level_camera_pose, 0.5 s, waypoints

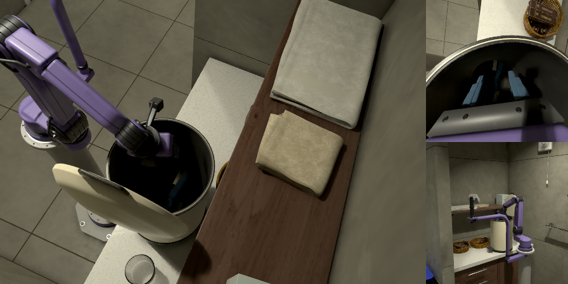R -59 753 347, 22 93 28, 98 -21 -7, 50. Camera 1039, 8 89 45, 100 -9 0
R485688337522593528598479493050

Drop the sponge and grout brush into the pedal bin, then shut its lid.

R483675337529590532595476482050
